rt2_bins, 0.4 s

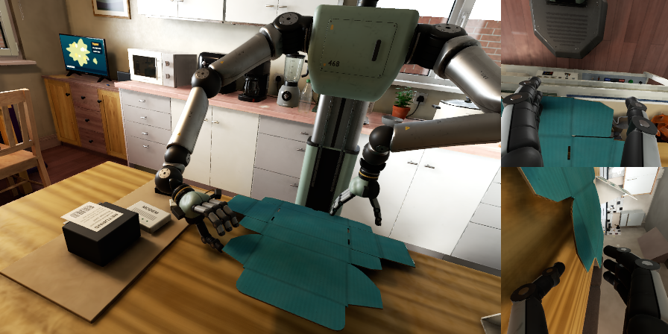R 636 -193 883, 33 91 -26, 8 24 97, 60, tips 0 -40 145, 23 37 147, 0 37 147, -23 37 147. L 255 132 815, 0 0 -100, 1 100 0, 126, tips 0 75 145, 23 -73 147, 0 -73 147, -23 -75 146. Base. Camera 1094 13 1313, -86 -29 -43, -36 93 9

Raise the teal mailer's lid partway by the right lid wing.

0 129 134 128 128 128 128 133 128 128 128 128 128 128 128 128 128 128 128 128 128 128 128 128 128 128 0 128 128 128 128 128 128 128 128 128 128 128 128 128 128 128
